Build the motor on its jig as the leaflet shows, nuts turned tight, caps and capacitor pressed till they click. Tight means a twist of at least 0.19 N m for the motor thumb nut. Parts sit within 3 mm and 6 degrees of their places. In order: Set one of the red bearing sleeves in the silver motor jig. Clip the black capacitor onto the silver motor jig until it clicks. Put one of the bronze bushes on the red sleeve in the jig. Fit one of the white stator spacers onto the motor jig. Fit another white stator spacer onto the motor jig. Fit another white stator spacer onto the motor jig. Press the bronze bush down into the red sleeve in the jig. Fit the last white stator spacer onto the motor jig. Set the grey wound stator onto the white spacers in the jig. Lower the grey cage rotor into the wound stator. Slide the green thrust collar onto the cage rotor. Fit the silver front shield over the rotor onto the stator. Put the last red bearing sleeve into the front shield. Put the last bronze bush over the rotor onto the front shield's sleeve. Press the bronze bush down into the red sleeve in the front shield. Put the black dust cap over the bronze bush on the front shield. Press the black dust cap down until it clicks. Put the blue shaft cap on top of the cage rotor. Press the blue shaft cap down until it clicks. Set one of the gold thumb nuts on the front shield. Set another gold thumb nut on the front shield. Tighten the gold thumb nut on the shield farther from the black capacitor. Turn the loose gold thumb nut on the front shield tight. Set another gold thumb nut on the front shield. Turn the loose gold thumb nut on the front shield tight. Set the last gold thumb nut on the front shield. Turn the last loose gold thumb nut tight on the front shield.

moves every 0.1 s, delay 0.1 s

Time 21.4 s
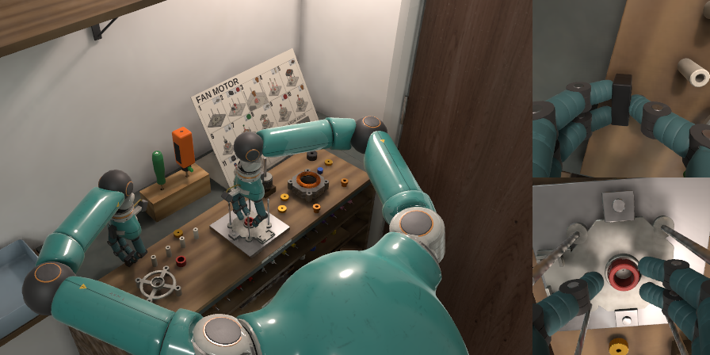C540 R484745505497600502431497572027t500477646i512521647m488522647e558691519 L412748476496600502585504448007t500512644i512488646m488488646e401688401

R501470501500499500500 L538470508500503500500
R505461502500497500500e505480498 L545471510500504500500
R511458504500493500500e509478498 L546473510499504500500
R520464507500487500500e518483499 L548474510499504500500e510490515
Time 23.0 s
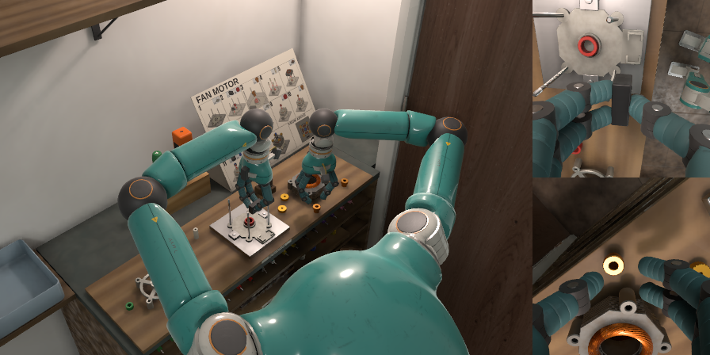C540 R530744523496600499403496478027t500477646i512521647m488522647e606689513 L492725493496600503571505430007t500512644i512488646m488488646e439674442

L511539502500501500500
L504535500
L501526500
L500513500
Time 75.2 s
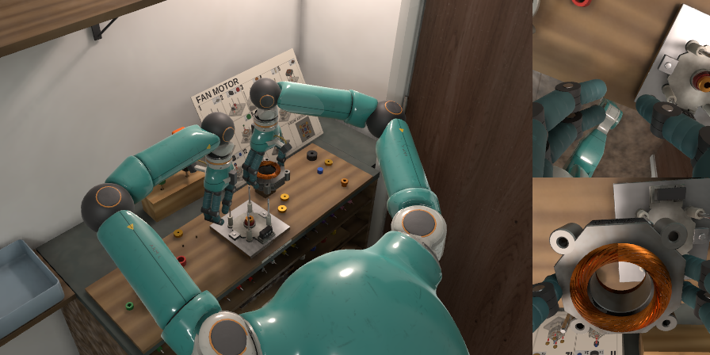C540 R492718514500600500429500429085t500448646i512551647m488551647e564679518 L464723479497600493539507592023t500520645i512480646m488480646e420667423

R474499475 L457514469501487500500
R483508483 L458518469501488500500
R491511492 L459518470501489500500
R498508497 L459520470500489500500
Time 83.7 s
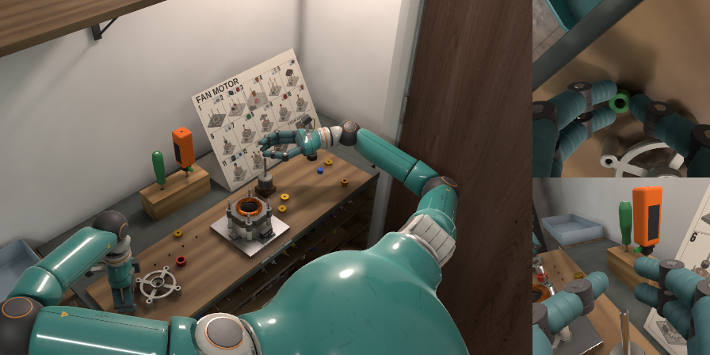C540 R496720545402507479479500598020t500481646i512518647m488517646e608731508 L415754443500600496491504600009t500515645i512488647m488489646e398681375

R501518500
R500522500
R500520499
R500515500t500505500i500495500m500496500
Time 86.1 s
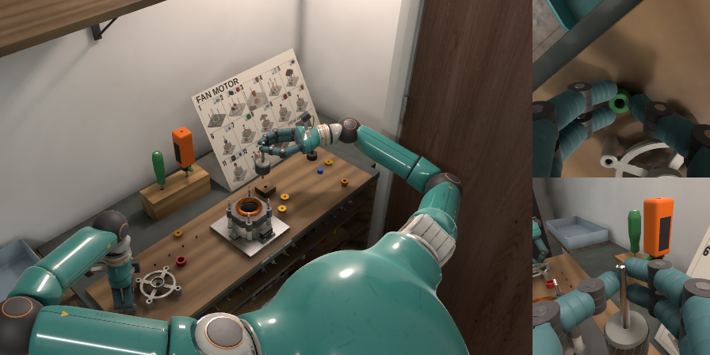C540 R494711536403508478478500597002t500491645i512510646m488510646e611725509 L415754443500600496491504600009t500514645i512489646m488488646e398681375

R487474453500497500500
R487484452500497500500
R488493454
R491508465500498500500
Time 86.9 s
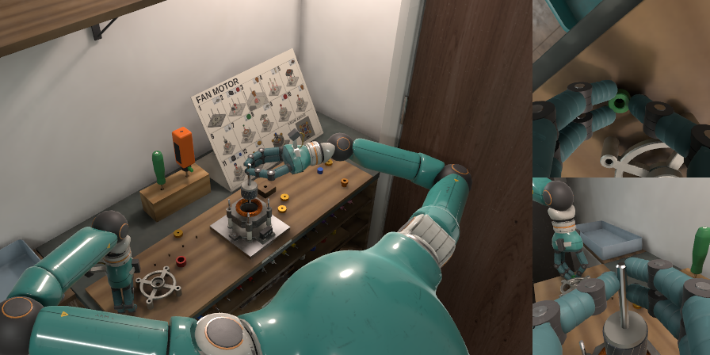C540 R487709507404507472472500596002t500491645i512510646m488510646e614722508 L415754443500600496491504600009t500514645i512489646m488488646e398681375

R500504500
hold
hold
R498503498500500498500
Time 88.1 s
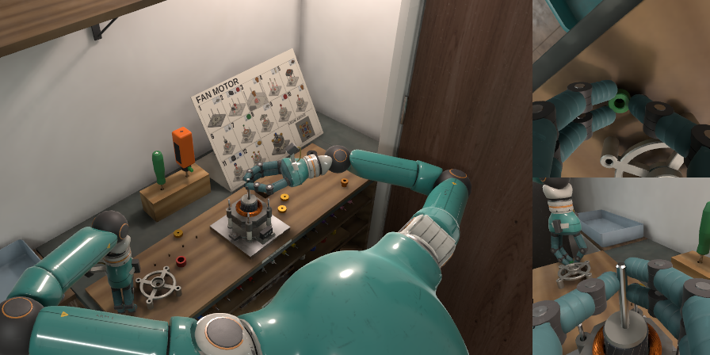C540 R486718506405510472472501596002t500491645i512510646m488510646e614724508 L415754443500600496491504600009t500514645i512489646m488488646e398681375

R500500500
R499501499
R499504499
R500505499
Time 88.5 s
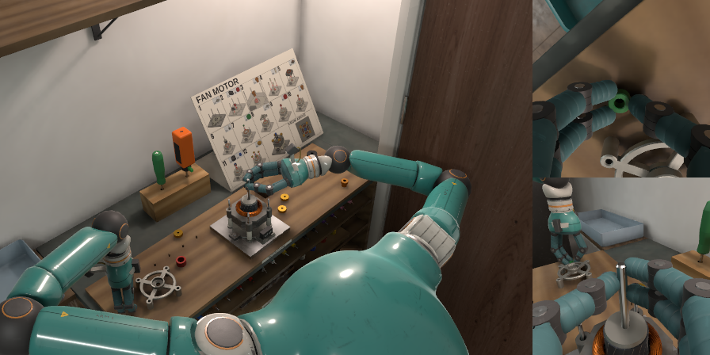C540 R486718506405510472472500596002t500491645i512510646m488510646e614724508 L415754443500600496491504600009t500514645i512489646m488488646e398681375

R500507500
R500507500
hold
R500501500t500521489i500481491m500482491
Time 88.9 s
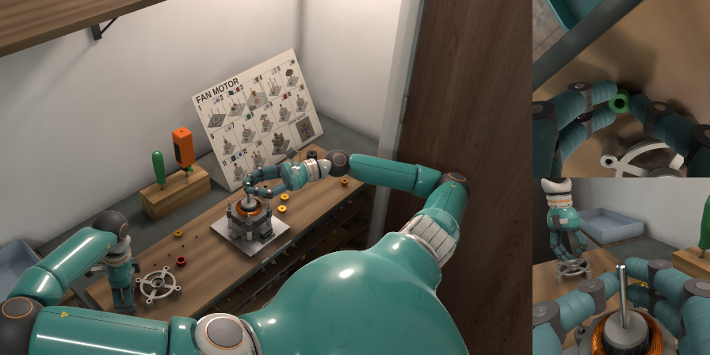C540 R486722506404510472472501596002t500491645i512510646m488510646e614727507 L415754443500600496491504600009t500514645i512489646m488488646e398681375

hold
hold
R500505500501500499500
R500511500t500516492i500486494m500486494
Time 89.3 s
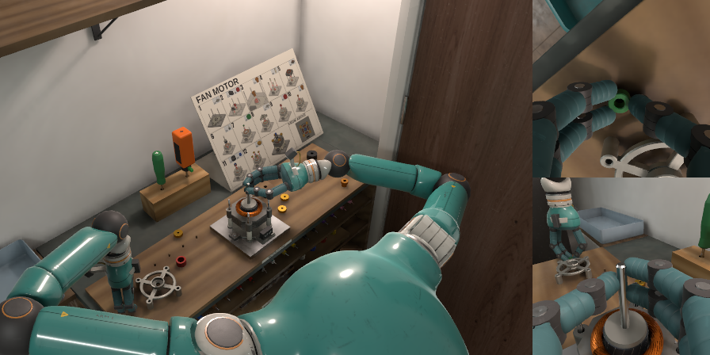C540 R486722506405511472472500596002t500491645i512510646m488510646e614727507 L415754443500600496491504600009t500514645i512489646m488488646e398681375

R500511500t500506498i500495498m500495498
R500507500t500499500i500501500m500501500
Rt500498500i500502500m500502500
Rt500497500i500503500m500503500
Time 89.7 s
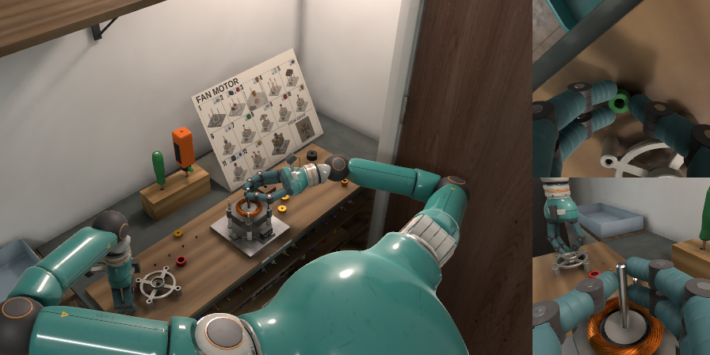C540 R486726506405511472472500596006t500489646i512512647m488512647e614729506 L415754443500600496491504600009t500514645i512489646m488488646e398681375

Rt500496500i500504500m500504500
hold
Rm500501500
Rt500498500 L500499500
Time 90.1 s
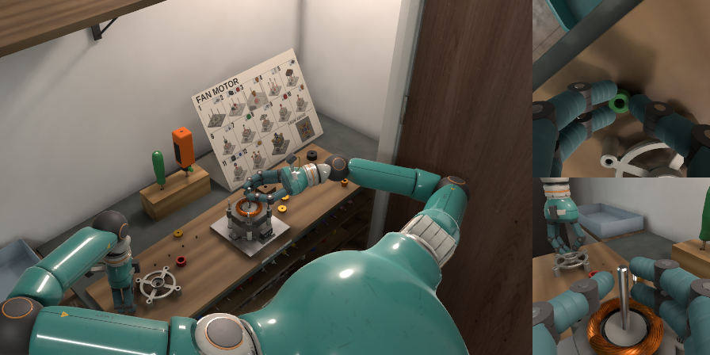C540 R486725506405511472472500596013t500485646i512515647m488515647e614729506 L415754443500600496491504600009t500514645i512489646m488488646e398681375

R500500500 L503489502500499500500
R500497500m500501500 L508476508500498500500
R500489500t500499500m500501500 L518468517500496500500
R500481500 L528467526500494500500
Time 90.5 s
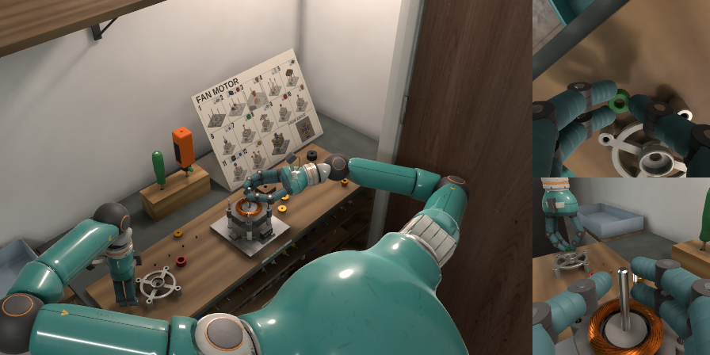C540 R486724506405511472472500596015t500484646i512515647m488515647e614728507 L419746446501600496488504599009t500514645i512489646m488488646e398678378

R500478500 L533471531500493500500
R502481501501499499500t500496500i500504500m500504500e502483504 L535474533500492500500e510487540
R511491507504496495500t500493500i500507500m500506500e504483502 L537476534500492499500e513486542
R521504515509493490500t500494500e507482500 L538478535500492499500e517487542
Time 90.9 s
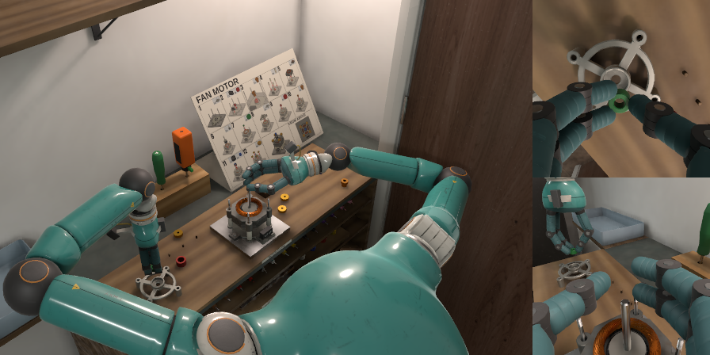C540 R486716506405513471471499596018t500482646i512517647m488517647e614723508 L432736458501600496478504598009t500514645i512489646m488488646e401675390

R530512522513491485500 L538481535500492500500
R536514525515490481500 L538481535500492500500
R539514526516490479500m500501500 L538481535501492500500
R539516526516492478500 L538483535501491500500
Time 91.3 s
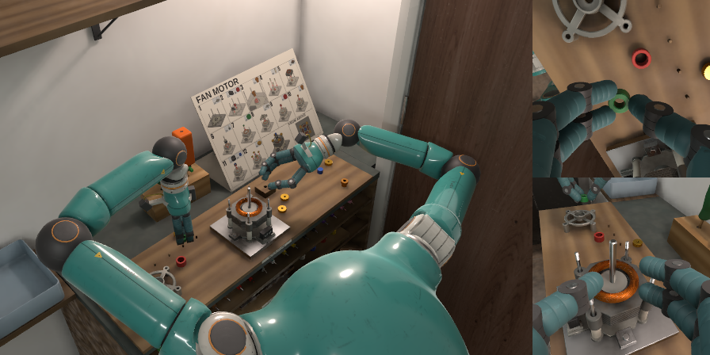C540 R502723517418545464455489589028t500477646i512522647m488522647e617710508 L450726475502600496465504594009t500514645i512489646m488488646e412669413

R539516525515494478500 L538484535500491500500
R539516525515496477500 L538483535500492500500
R538516525514498477500 L538484535501492500500e537491533
R538516525513500476500 L539485535501492500500e542490532
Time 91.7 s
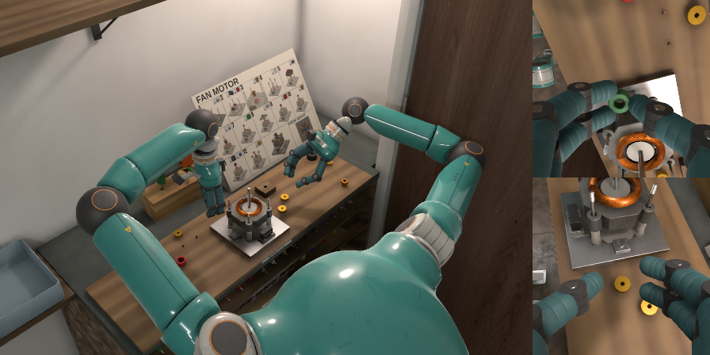C540 R517729527437572471446486583028t500477646i512522647m488522647e618703508 L464720488502600496455504589009t500514645i512489646m488488646e422666425

R538516525513502477500 L537486535500492500500
R538516525512503477500 L535488532500492500500
R538517525511505477500 L527491525501494500500
R537517524510507478500 L519493517501496500500
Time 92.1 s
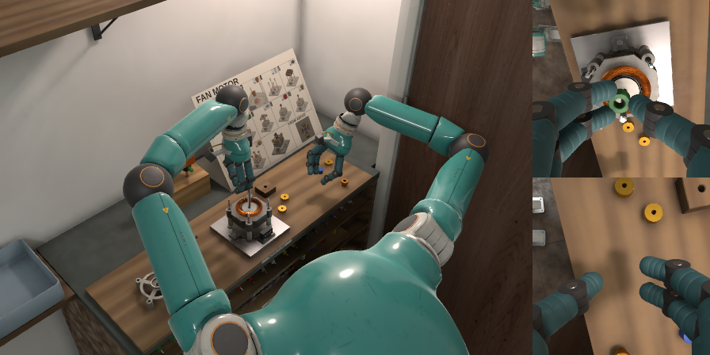C540 R537738539469594490446491583028t500477646i512522647m488522647e618696508 L481714504502600497444504583009t500514645i512489646m488488646e444664441

R535516523508508480500 L509496509
R533515522506508482500 L503499503
R525512517505507486500
R517509511503505490500
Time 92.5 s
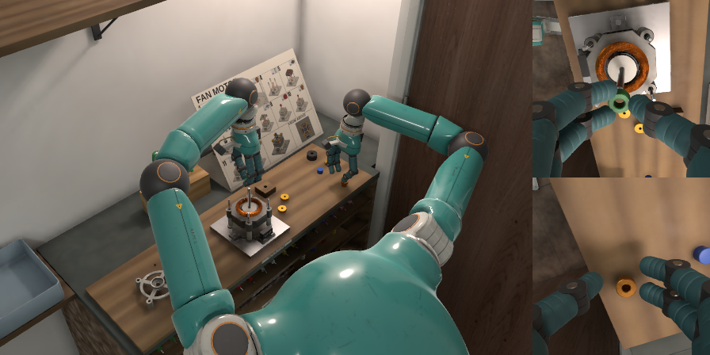C540 R550744548492600500453496588028t500477646i512522647m488522647e617696508 L484713506502600497443504582009t500514645i512489646m488488646e448664442

R509504505502503495500
R503501502501501498500
hold
Li500503500m500502500
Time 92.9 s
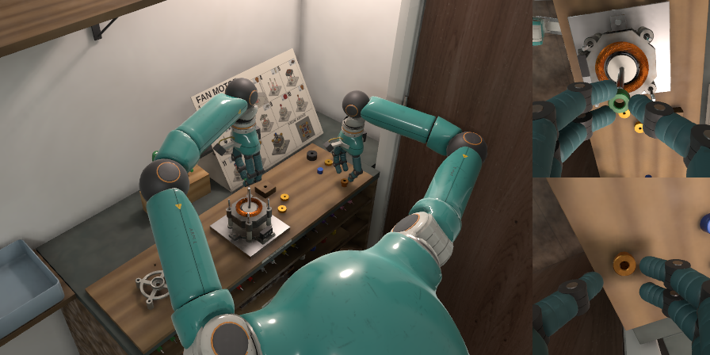C540 R554745550499600503456497590028t500477646i512522647m488522647e617696509 L484713506502600497443504582009t500514645i512489646m488488646e448664442

L500502500
L501508500501499501500
L502513500502499501500t500495498i500504498m500504499
L502513500502500501500
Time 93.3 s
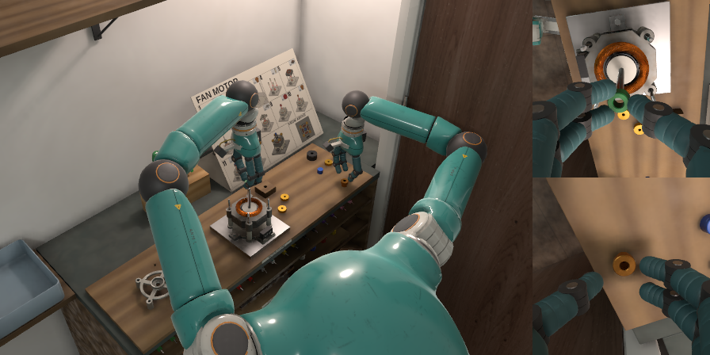C540 R554745550499600503456497590028t500477646i512522647m488522647e617696509 L484716506501600499442502582009t500513645i512488647m488487647e447665442

L501510500
L500506500
hold
hold
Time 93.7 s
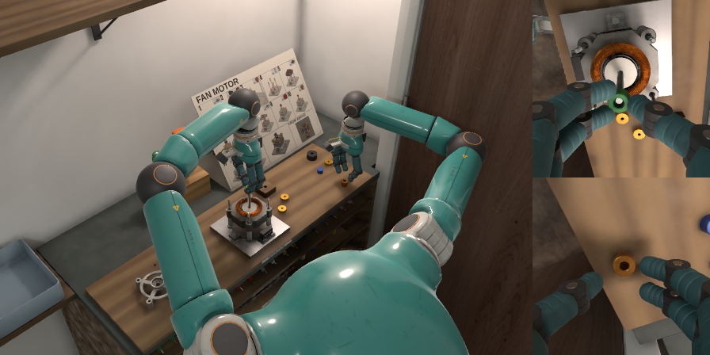C540 R554745550499600503456496590028t500477646i512522647m488522647e617696509 L484718506501600499442501582009t500513645i512488647m488488647e446666442

hold
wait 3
R499507500 L500512500
R498514499 L500525499
R498516499 L500532499
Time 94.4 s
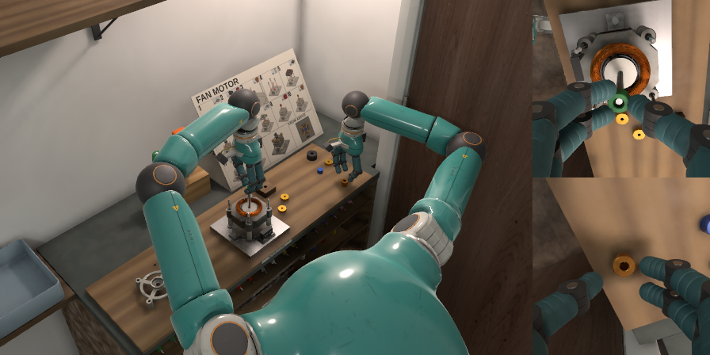C540 R553747550499600503456496590028t500477646i512522647m488522647e617697509 L484722506501600499443501582009t500513645i512488647m488488647e445668443

R499512500t500505500i500495500m500496500e502500499 L500529499t500497499
R501508500i500494500m500495500 L500520499t500499500i500501500m500501500
R501505500t500505500i500494500m500495500 L500510500t500501500i500499500m500499500
R500503500t500505500i500494500m500495500 L500503500t500502500i500497500m500497500
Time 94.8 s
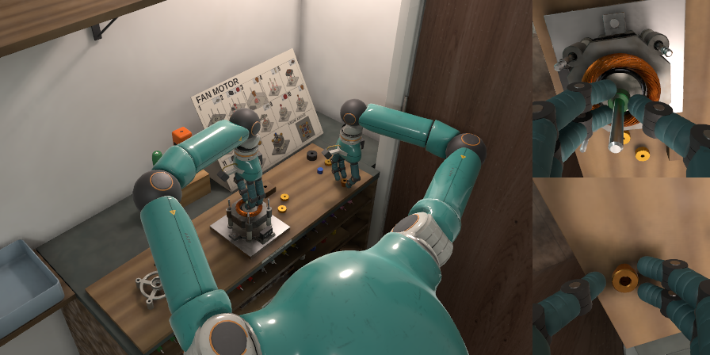C540 R553752550499600503456496590021t500481646i512518647m488519647e617697509 L484732506501600499443501582010t500514645i512488647m488487647e443672443

R500502500t500505500i500494500m500499500 Lt500503500i500496500m500496500
R500501500t500505500i500494500m500501500 Li500497500
Rt500502499i500498499m500498499
Rt500504498i500496498m500494498 Lm500496501
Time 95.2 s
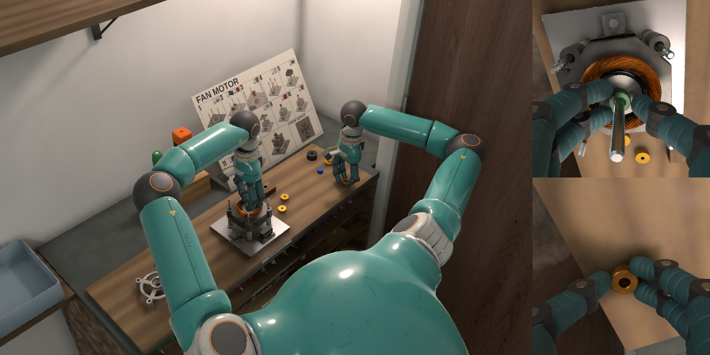C540 R553752550499600503456496590015t500484646i512514648m488518647e617698509 L484733506501600499442501582014t500517645i512485647m488486647e443672443

Rt500508496i500493496m500491497 Li500498500
Rt500507497i500494497m500493498 Lm500496501
Lm500495501
Rt500507497
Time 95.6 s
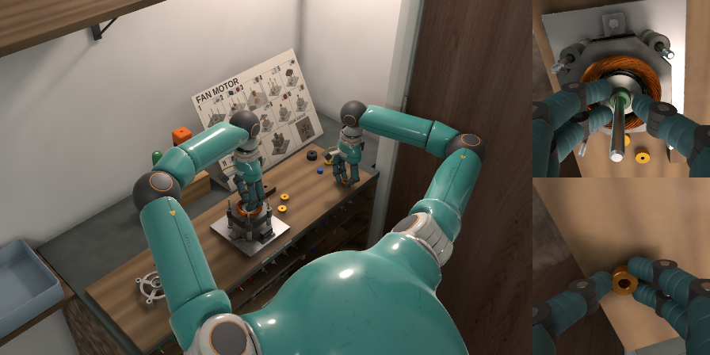C540 R553752550499600503456497590013t500485645i512513646m488516646e617698509 L484733506501600499442501582015t500517645i512484646m488486647e443672443

L501497500m500495501
L501491500m500495501
Rm500493498 L500480500t500499500m500496501
Rt500508497i500494498 L499470500t500499500m500499500
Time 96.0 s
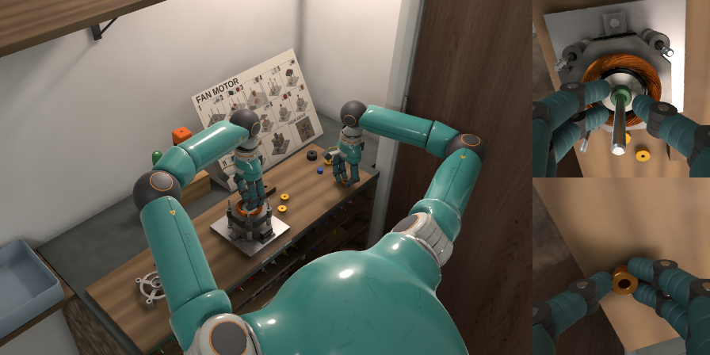C540 R553752550499600503456497590013t500485645i512513646m488516646e617698509 L484731506501600499443501582018t500517645i512483646m488482647e443671443

L499466500t500501500m500501499
L498469499t500505500i500495500m500498499
L492480492t500514500i500487500m500489499
Rm500492498 L482492483499501501500t500521500i500479500m500481500
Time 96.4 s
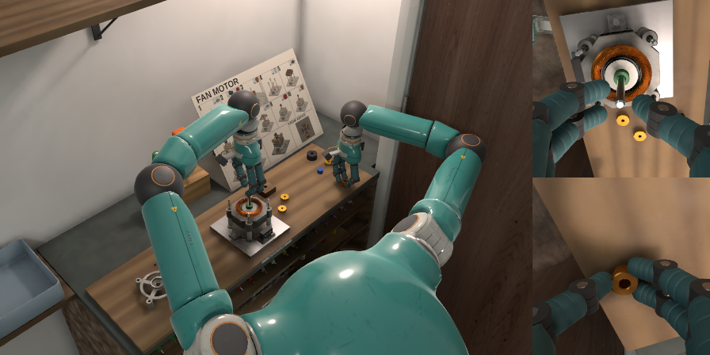C540 R553752550499600503456496590013t500485645i512513646m488516646e617698509 L484718505501600499443501582019t500518645i512483646m488481647e445666442

L472503474t500526500i500474500m500475500
Rt500509497 L465511468500501500500t500527500i500472500m500472500e459497472
Rm500492497 L462515466500501500500t500520500
L463517465500502500500
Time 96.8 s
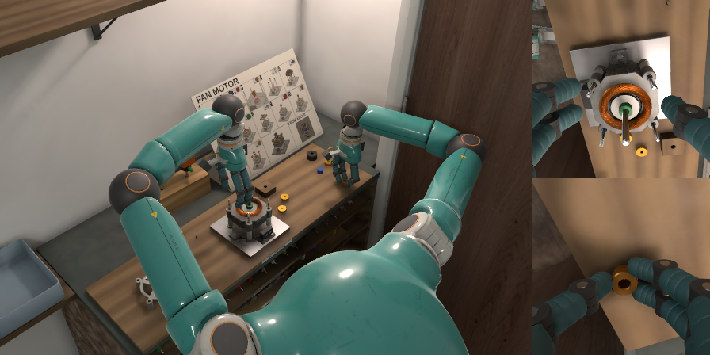C540 R553752550499600503456496590012t500485645i512513646m488516647e617697509 L471719493500600499444501583079t500549646i512452647m488453647e428664430

L464519465
L464519466500502500500i500498500
L464519466
L464520466
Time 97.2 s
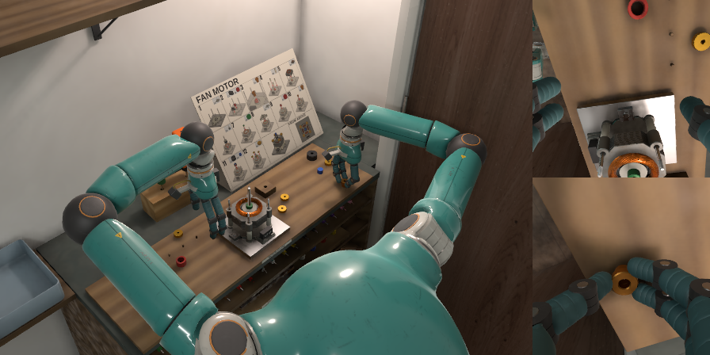C540 R553752550499600503456497590012t500485645i512513646m488516646e617697509 L457726480500600500446500584094t500556645i512445647m488445647e416666418

L464520466499501501500e476508461
L464520467500502501500e480506460
L466520468500502500500
L468519470
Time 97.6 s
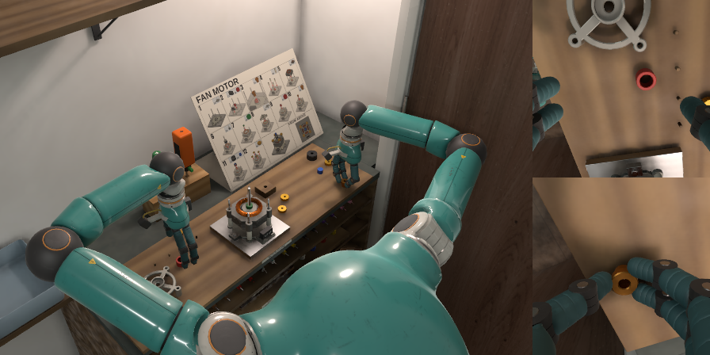C540 R553752550499600503456497590012t500485645i512513646m488516646e617697509 L440735464500600500448500585094t500556645i512445647m488445647e404671397

L474515476499501500500
L482510484
L492505492
hold
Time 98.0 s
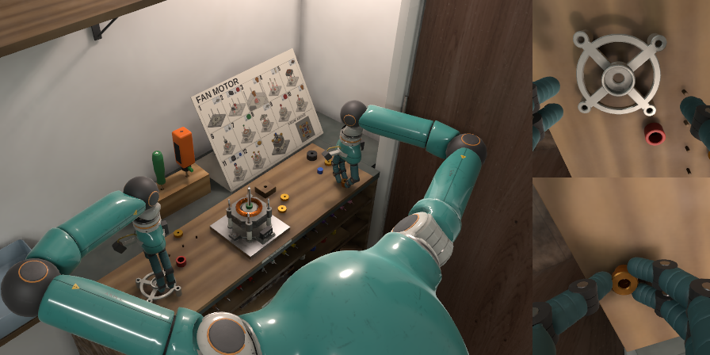C540 R553752550499600503456496590012t500485645i512513646m488516646e617697509 L430741455500600500449500586094t500556645i512445647m488445647e400674387

L500500500
hold
L500501500
L500509501
L500517501501500500500
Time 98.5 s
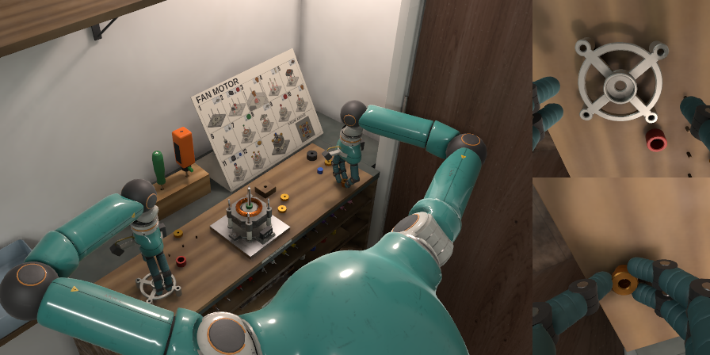C540 R553752550499600503456496590012t500485645i512513646m488516646e617697509 L430742455500600499449500586094t500556645i512445647m488445647e400675388

L500521501
L500519500t500495500i500504500m500504500
L500513500t500494500m500505500
L500507500i500504500m500505500
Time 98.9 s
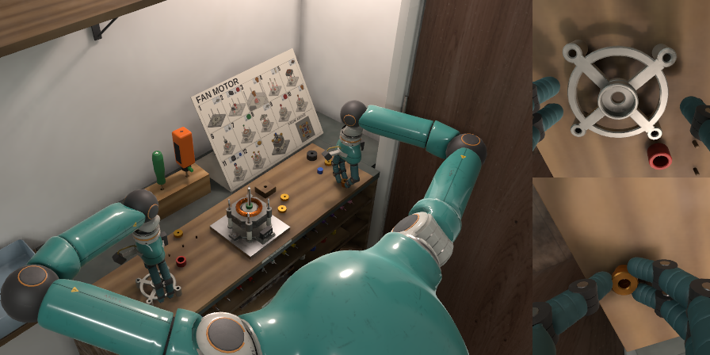C540 R553752550499600503456497590012t500485645i512513646m488516646e617697509 L430750455500600500449500586091t500554645i512446647m488447647e400678389

L500504500i500505500m500505500
Lm500501500
Lt500499500i500505500
Lt500498500i500499500m500499500
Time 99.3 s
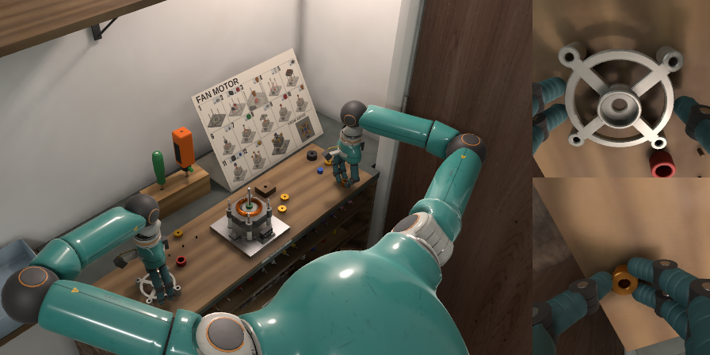C540 R553752550499600503456496590012t500485645i512513646m488516646e617697509 L430751455500600500449500586083t500551645i512451647m488450646e399678389

Lt500497500i500499500
Lt500498500i500503500m500503500
Lt500492500i500508500m500508500
Lt500486500i500513500m500513500
Lt500484499i500513500m500513500
Lt500483499i500513500m500513500
L501498501
L503489503
L508478508500499500500e505488507
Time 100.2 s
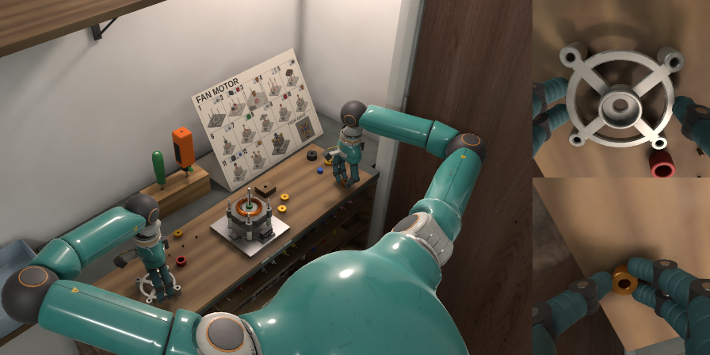C540 R553752550499600503456497590012t500485645i512513646m488516646e617697509 L430751455500600500449500586080t500549645i512452647m488452647e399678389

L517470516500498500500
L525466524500496500500
L531466529500496500500
L532469530499496500500
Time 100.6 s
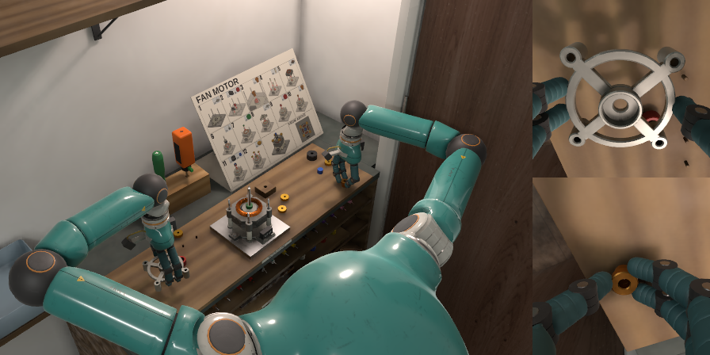C540 R553752550499600503456496590012t500485645i512513646m488516646e617698509 L437740461500600500446499584079t500549646i512452647m488452647e403673396

L533470531500495500500
L534471532500495500500e525484536
Rt500510496i500495499m500491497 L535472533500496500500e528484535
L534474533500496500500e530486533
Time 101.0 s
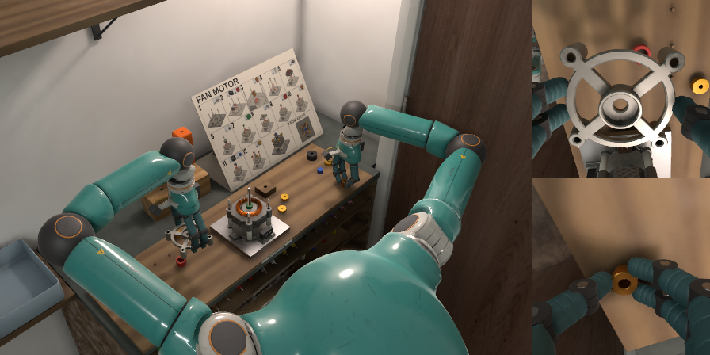C540 R553752550499600503456497590012t500485645i512513646m488516646e617697509 L451726475500600500440500580079t500549646i512452647m488452647e412667412

L534476532500495500500
L535476533501495500500
L537478535501495500500
Rt500506498i500497499m500493498 L537482534500495500500
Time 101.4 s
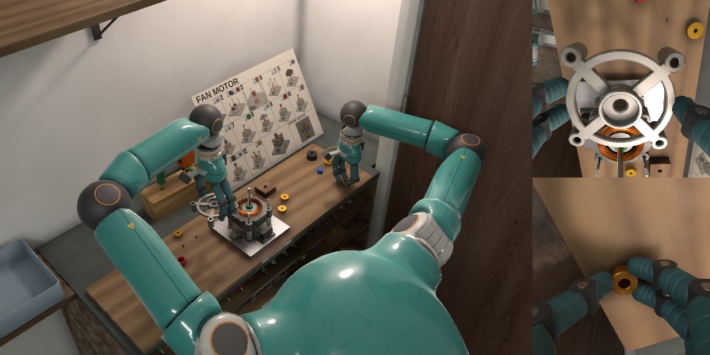C540 R553752550499600503456497590012t500485645i512513647m488516646e617697509 L468714491500600500434500576079t500549646i512452647m488452647e431661430

L535489532500495500500
L530497529501496500500
Rt500507497 L520506520501497500500
L511512511
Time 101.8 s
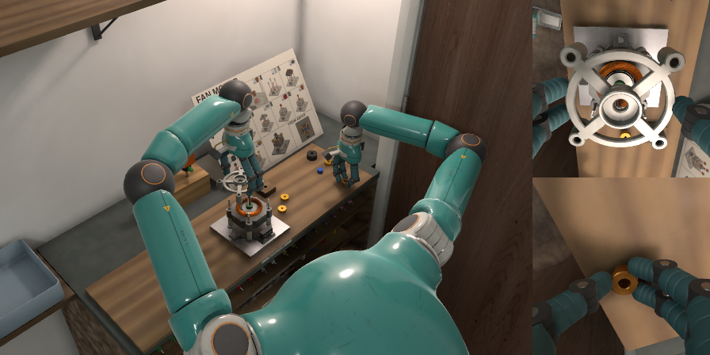C540 R553752550499600503456496590013t500485645i512513647m488516647e617697509 L481710503500600499430500571079t500549646i512452647m488452647e444661439

L504509505
hold
hold
L500500499
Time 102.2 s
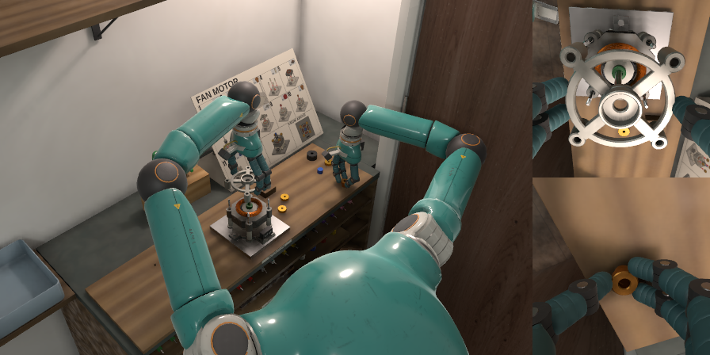C540 R553752550499600503456496590013t500485645i512513647m488516647e617697509 L484714506500600500429500570079t500549646i512452647m488452647e447663441

hold
L500501500
L501508499500499500500
L502514498501499500500
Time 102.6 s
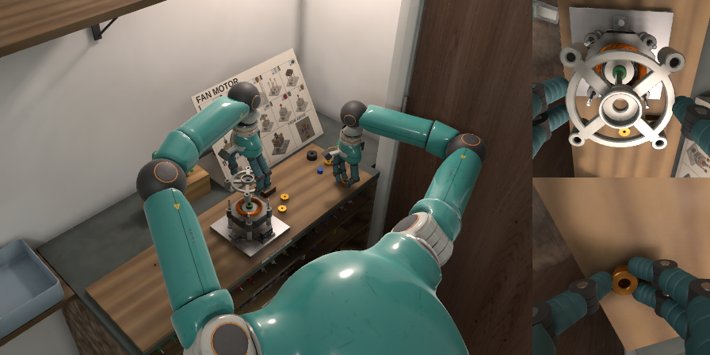C540 R553752550499600503456496590013t500485645i512513647m488516647e617697509 L484714506500600500429500571079t500549646i512452647m488452647e447663441

L501514499
L500511499
L499510500
L499511500
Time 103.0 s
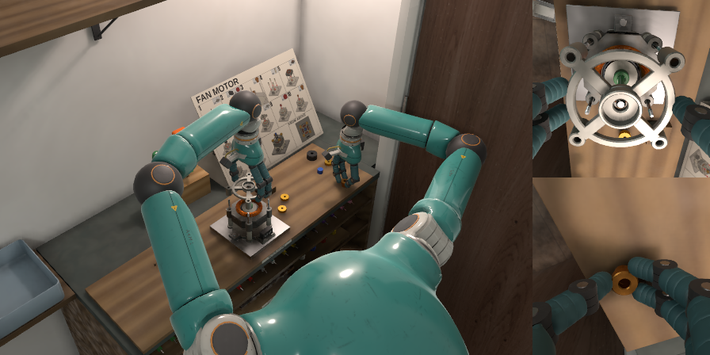C540 R553752550499600503456496590013t500485645i512513647m488516647e617697509 L484719505500600501429499570079t500549646i512452647m488452647e445665441

L500511499
L500509499
hold
hold
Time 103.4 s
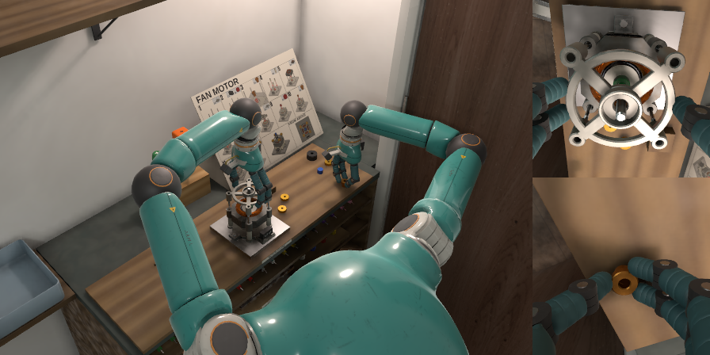C540 R553752550499600503456496590013t500485645i512513647m488516647e617697509 L484724505500600501428499570079t500549646i512452647m488452647e444667442

L500500500
hold
L500501500
L500506500
L500511500
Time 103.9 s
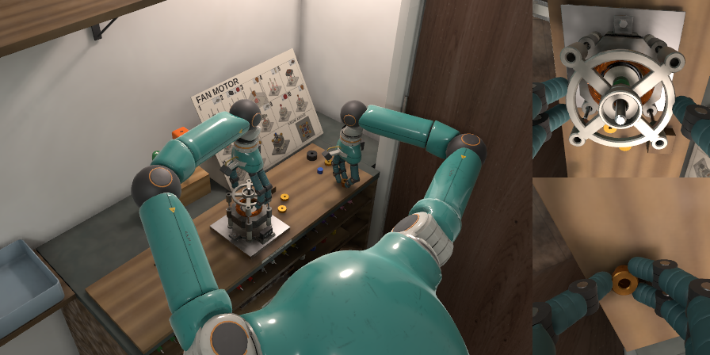C540 R553752550499600503456496590013t500485645i512513647m488516647e617697509 L484725505500600501428499570079t500549646i512452647m488452647e444668442

L500514500499500501500
L500514500t500487500i500509500m500509500
L500511500t500496500i500503500m500503500
L500506500t500501500i500499500m500499500
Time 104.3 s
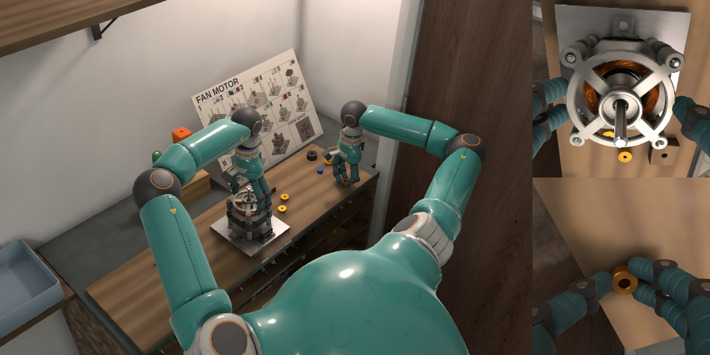C540 R553752550499600503456496590013t500485645i512513647m488516647e617697509 L484731505499600500428499570080t500549646i512452647m488452647e443670443

L500503500t500502500i500498500m500498500
Lt500503500i500497500m500497500
Lt500504500i500496500m500496500
Lt500503500i500497500m500497500
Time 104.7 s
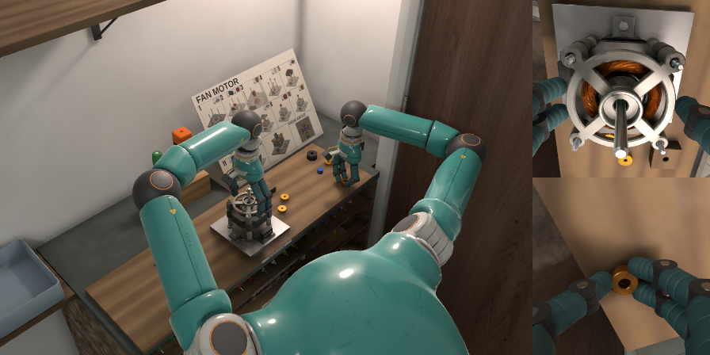C540 R553752550499600503456496590013t500485645i512513647m488516647e617697509 L484732505499600500428499570086t500552646i512449647m488449647e443671443

hold
L500499500
L500495500
L500490500t500493500i500503500m500504500
L497483498500501500500t500486500i500511500m500512500
